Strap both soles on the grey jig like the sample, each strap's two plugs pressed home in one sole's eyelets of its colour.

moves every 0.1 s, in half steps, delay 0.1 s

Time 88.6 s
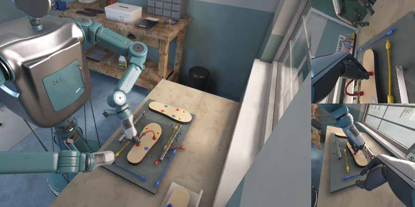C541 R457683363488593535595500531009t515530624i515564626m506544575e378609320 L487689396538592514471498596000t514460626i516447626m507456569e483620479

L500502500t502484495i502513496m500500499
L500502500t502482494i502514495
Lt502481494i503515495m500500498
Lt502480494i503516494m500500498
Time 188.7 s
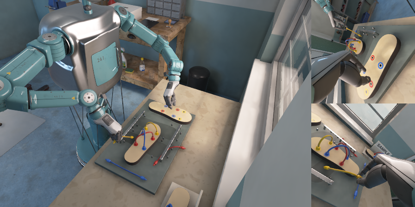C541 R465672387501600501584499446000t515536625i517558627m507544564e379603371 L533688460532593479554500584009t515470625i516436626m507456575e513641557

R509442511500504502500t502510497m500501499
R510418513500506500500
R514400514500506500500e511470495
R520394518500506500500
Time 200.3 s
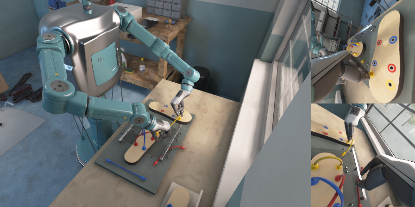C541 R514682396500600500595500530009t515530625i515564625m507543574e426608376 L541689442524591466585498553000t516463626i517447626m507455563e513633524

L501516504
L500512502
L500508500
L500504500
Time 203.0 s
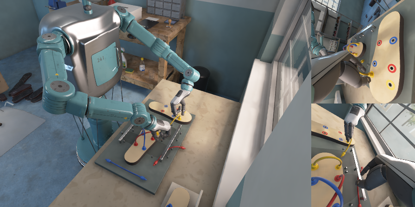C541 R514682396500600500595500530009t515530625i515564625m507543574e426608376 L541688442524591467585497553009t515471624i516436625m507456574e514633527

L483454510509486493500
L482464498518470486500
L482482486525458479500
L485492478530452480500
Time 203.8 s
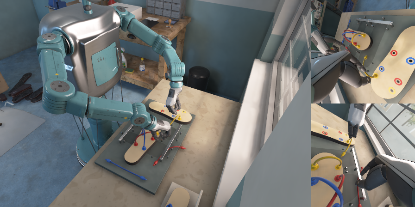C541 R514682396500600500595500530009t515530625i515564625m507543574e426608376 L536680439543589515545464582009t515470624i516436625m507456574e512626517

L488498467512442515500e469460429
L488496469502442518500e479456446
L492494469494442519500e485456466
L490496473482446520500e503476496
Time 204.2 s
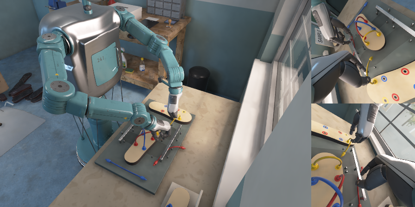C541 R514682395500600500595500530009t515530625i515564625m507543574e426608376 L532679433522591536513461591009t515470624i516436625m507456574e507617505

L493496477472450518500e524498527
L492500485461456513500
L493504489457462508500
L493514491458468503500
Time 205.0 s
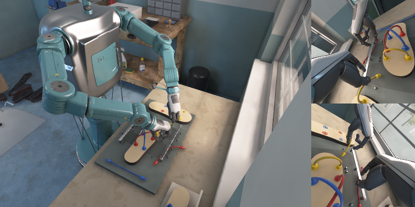C541 R514682396500600500595500530009t515530625i515564625m507543574e426608376 L529683426499600500470500595009t515470624i516436625m507456574e514626521

L500506500
hold
hold
L500500500500500498500
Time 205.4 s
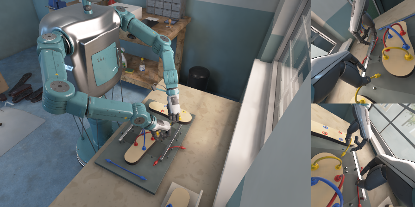C541 R514682396500600500595500530009t515530625i515564625m507543574e426608376 L529685426499600500470500595009t515470624i516436625m507456574e514626521

L496508501501492492500
L490516501504484487500
L486524500506482483500
L488528500506482483500
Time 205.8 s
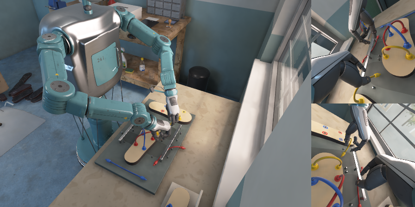C541 R514682396500600500595500530009t515530625i515564625m507543574e426608376 L528687426505600502463500593009t515470624i516436625m507456574e513628520

L494530501505488489500
L500526502
L502518500
L502514500
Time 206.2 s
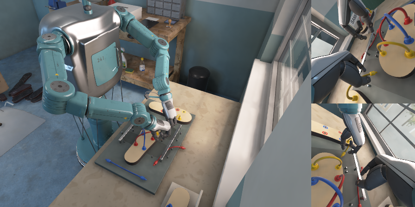C541 R514682396500600500595500530009t515530625i515564625m507543574e426608376 L527692427511599505456500590009t515470624i516436625m507456574e511630518

hold
hold
hold
L500502500t500498500i500501500
Lt500496500i500503500
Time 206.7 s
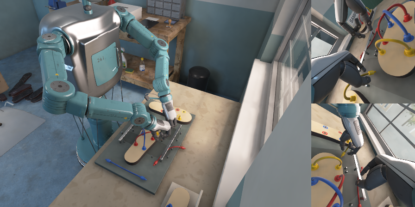C541 R514682396500600500595500530009t515530625i515564625m507543574e426608376 L527694427511599505457500590009t515470624i516436625m507456574e510631518

Lt500496500i500503500
Lt500496500i500504500
Lt500496500i500504500
Lt500496500i500504500
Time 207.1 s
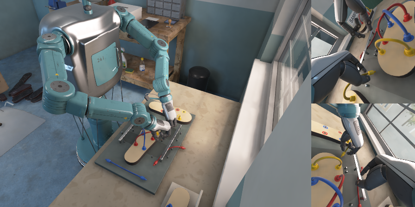C541 R514682396500600500595500530009t515530625i515564625m507543574e426608376 L527694427511599505457500590002t515466624i516440625m507456574e510631518

Lt500496500i501504500
Lt500496500i501504500
Lt500496500i501504500
Lt499495500i500505500
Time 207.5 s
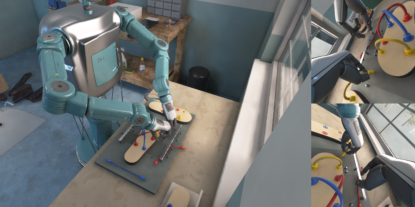C541 R514682396500600500595500530009t515530625i515564625m507543574e426608376 L527694427511599505457500590000t516462625i516443626m507456574e510631518

Lt499494500i500506500
Lt500492499i501507499
Li501505499
Lt500490497i501509498m500500499
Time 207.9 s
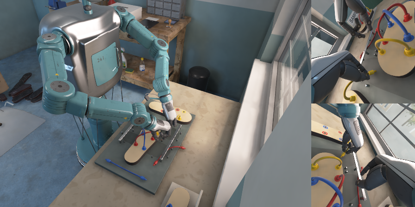C541 R514682396500600500595500530009t515530625i515564625m507543574e426608376 L527694427511599505457500590000t515462626i516445627m507456574e510631518

Lt501487495i502513496m500500497
Lt501484494i503516494
Li503515495m500500497
Lm500500497
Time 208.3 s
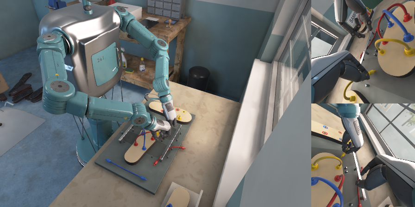C541 R514682396500600500595500530009t515530625i515564625m507543574e426608376 L527694427511599505457500590000t515462626i517446626m507456572e510631518

Lm500500497
Lm500500497
Lm500500497
Lm500500497
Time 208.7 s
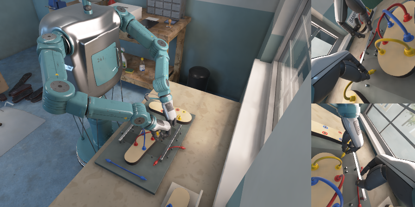C541 R514682396500600500595500530009t515530625i515564625m507543574e426608376 L527694427511599505457500590000t516462626i518446626m507456568e510631518

Lm500500497
L497494504502502498500m500500497
L491486511503504494500
L487474526508508487500t500485495i501512495m500499498e519482520
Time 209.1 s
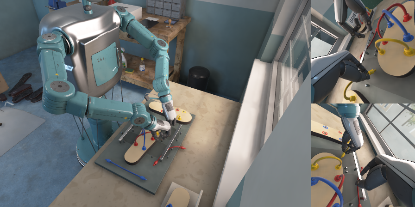C541 R514682396500600500595500530009t515530625i515564625m507543574e426608376 L527693427512599506458500591000t516462626i518446626m507456564e511631519

L482464545512512480500t499489497i500509497m500499499e528476531
L481462557513516474500i500509497m500500501e531474540
L486466564513520472500t500489497i501511497
L496472565515522472500t501488496i502512496
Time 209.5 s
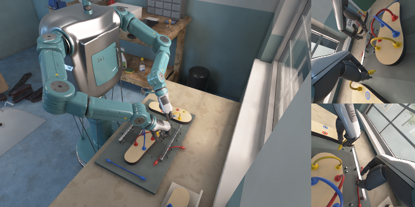C541 R514682396500600500595500530009t515530625i515564625m507543574e426608376 L524687435525596511465499594000t515461626i516446626m507455563e516627524

L506482562515522472500t501486496i502513496m500499500
L513490555512522470500t501484495i502513496m500499499
L521496550510520470500
L528500543508520469500t501484494i502514495
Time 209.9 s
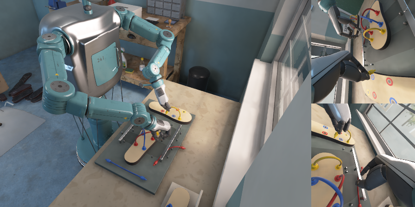C541 R514682396500600500595500530009t515530625i515564625m507543574e426608376 L525682448547587513479496598000t516462626i517447626m507455564e520623534

L531502536508522469500m500500499e510486533
L534502528506522469500e510486529
L537502521504520469500
L544504513502522471500
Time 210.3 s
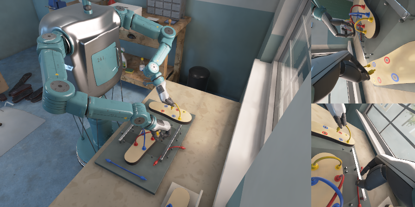C541 R514682396500600500595500530009t515530625i515564625m507543574e426608376 L533682456569572508495494600000t515463626i517448626m507455563e523621542

L551506506503526473500
L553508501501526480500
L550510496501524490500
L537510493499518496500
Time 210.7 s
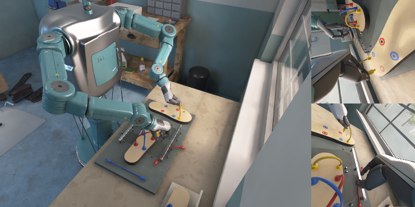C541 R514682396500600500595500530009t515530625i515564625m507543574e426608376 L544683457581559495512492599000t515463626i517448626m507455563e524620547

L518512496500512500500t501482495
L504512499500508500500
L500506500
hold
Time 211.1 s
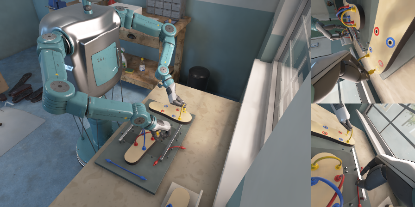C541 R514682396500600500595500530009t515530625i515564625m507543574e426608376 L548685456580558488520492598000t515463626i516447626m507455563e524620548

hold
hold
hold
L500500498506500503500
L499502496513500504500e505474475
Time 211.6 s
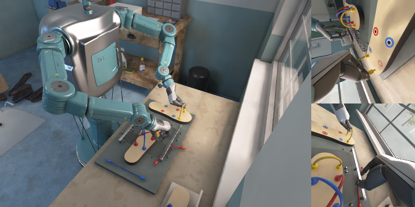C541 R514682396500600500595500530009t515530625i515564625m507543574e426608376 L547685456580559489520492598000t515462626i516447626m507455563e524619548

L501502496515500504500
L499502496515500504500
L500502498510498503500
L500500498506500501500
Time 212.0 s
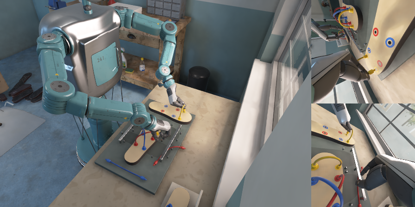C541 R514682396500600500595500530009t515530625i515564625m507543574e426608376 L547686455578562495520483596000t515462626i516447626m507455563e525614543

L500502500504500501500
hold
hold
L502500500502500500500
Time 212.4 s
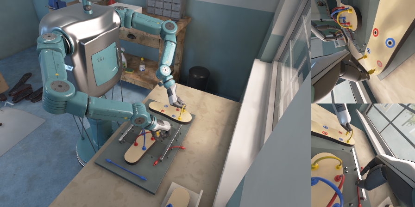C541 R514682396500600500595500530009t515530625i515564625m507543574e426608376 L547686455578563496520480596000t515462626i516447626m507455563e525614542

hold
L500500500502500498500
hold
hold
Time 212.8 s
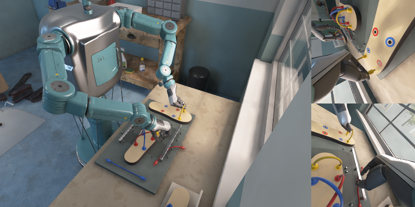C541 R514682396500600500595500530009t515530625i515564625m507543574e426608376 L547686455579562497520479596000t515462626i516447626m507455563e525613541

hold
L500504502
L500506502
L502508500
L502506500
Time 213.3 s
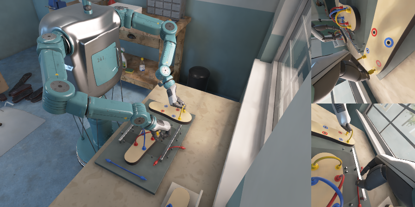C541 R514682396500600500595500530009t515530625i515564625m507543574e426608376 L547687456579562497520479596000t515462626i516447626m507455563e524614541

L500506500t501485495i502512496
L498508502t500488496i501509497
Lt501487496i502510497m500500501
Lt501485496i502511497
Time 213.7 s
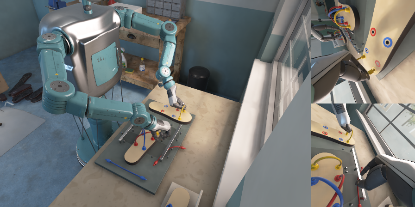C541 R514682396500600500595500530009t515530625i515564625m507543574e426608376 L548688456579562497520479596000t515463626i516447626m507455563e524615541

Lt501484495i502512496
Li502513495
Lt501484495i502514495m500500499
L502506500501500508500t502479492i504520492
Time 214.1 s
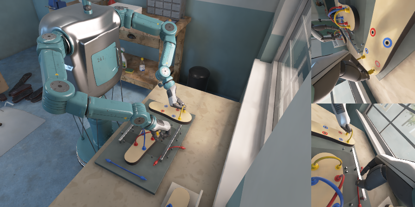C541 R514682396500600500595500530009t515530625i515564625m507543574e426608376 L548688455579562497520479596000t515462626i516446626m507455563e524615541

L504506499503500522500t502477491i504522491
L504506499502500532500i504523491
L504506501503500536500t502477491
L506508501503500536500
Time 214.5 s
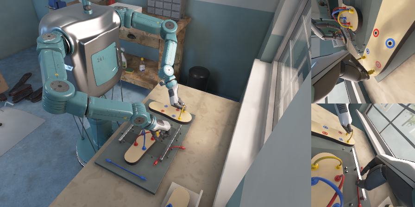C541 R514682396500600500595500530009t515530625i515564625m507543574e426608376 L548688455571571497523481596000t515461626i516446626m507455563e525612541

L504512501503500536500e501456476
L504514503502500534500e498458472
L505516505502500532500e496468472
L507518505502498528500t502478492i503519492e495484478
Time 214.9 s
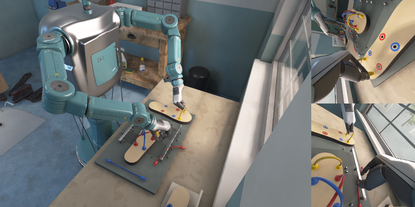C541 R514682396500600500595500530009t515530625i515564625m507543574e426608376 L548688455552585498527486595000t515462626i517447626m507455563e525602537

L504522503502498518500t501484494i502514495m500500501
L503526506t500488496i501510497m500501503
L499526506502500504500m500501504
L499526508m500501504e501526508
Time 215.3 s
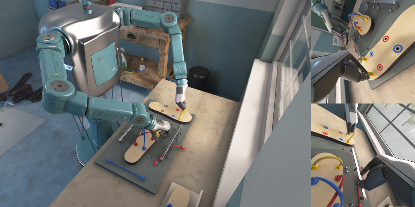C541 R514682396500600500595500530009t515530625i515564625m507543574e426608376 L549689455541591498528490595000t514461625i516446626m507455564e525600535

Lm500500503
hold
Lm500500502
hold
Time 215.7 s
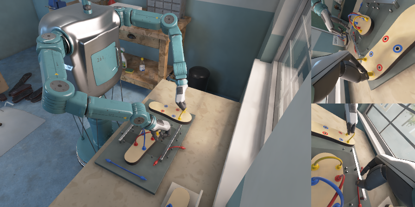C541 R514682396500600500595500530009t515530625i515564625m507543574e426608376 L549689455541591498528490595000t513461625i516445626m507456568e525602536

hold
L499526508
L497530510e501524508
L498530512e501530510
L498532514e500526512
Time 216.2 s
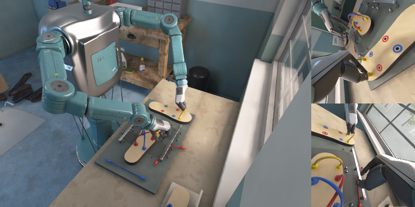C541 R514682396500600500595500530009t515530625i515564625m507543574e426608376 L548690455541591497528490596000t511461625i516446626m507456569e525604537

L498532514
L498532514
hold
hold
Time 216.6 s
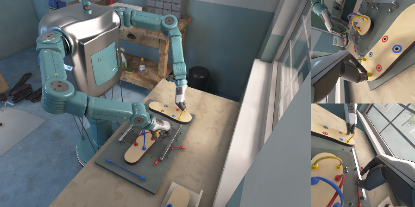C541 R514682396500600500595500530009t515530625i515564625m507543574e426608376 L548690455541591497528491596000t510460625i516445626m507456569e525604538

L498536518
L497540521
L497542523
L496536519
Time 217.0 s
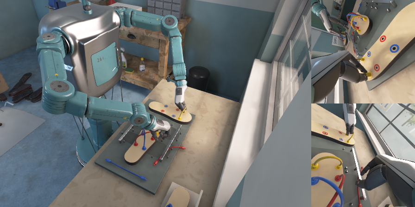C541 R514682396500600500595500530009t515530625i515564625m507543574e426608376 L548692456541591497528490595000t506460624i516443627m507456569e525605538

L496530517t510488497i503515495
L498528516i503517495m500500499
Lt511487497i503518494m500500498
Lt511486497i503520494
